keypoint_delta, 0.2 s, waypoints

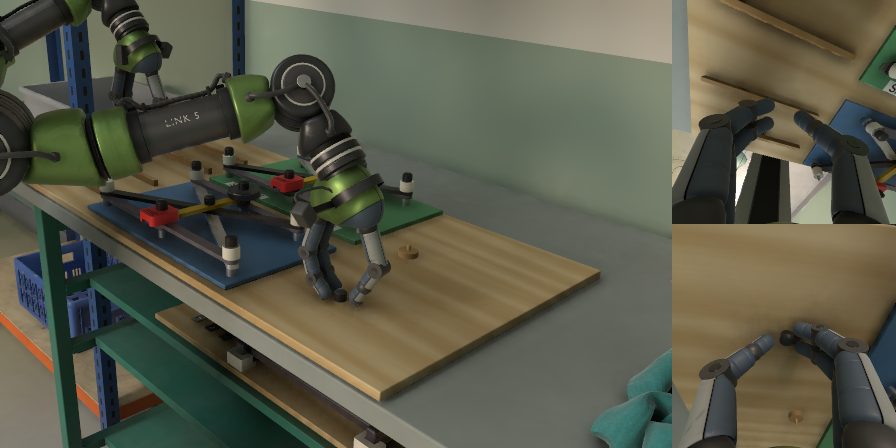R 24 400 799, 0 100 -1, -81 0 58, 21, tips 0 -20 145, 12 18 147, -12 19 147. L -327 323 1264, -1 100 0, 85 0 -52, 21, tips 0 20 145, 12 -19 146, -12 -18 146. Base. Camera 429, 1 37 93, 100 -4 0

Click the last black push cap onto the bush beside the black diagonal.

R500501500494500505508500495t500504500i500495500m500495500 L500500500497500502504500498t500500500i500500500m500500500 B500500500
